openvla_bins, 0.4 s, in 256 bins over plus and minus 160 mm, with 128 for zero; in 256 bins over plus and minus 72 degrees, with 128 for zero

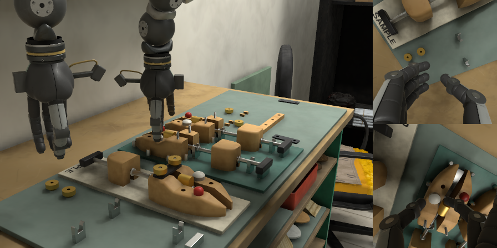R -64 15 966, -1 94 34, 4 -34 94, 32, tips 0 -26 145, 23 103 129, 0 24 147, -23 103 129. L -223 36 719, 0 94 34, 49 30 -82, 20, tips 0 19 145, 23 -18 147, 0 -18 147, -23 -18 147. Base. Camera 1320, 1 -94 -34

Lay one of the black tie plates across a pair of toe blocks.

153 101 126 128 133 130 70 128 128 128 128 128 128 128 128 128 128 128 128 128 128 128 128 128 128 39 128 128 128 128 128 128 128 128 128 128 128 128 128 128 128
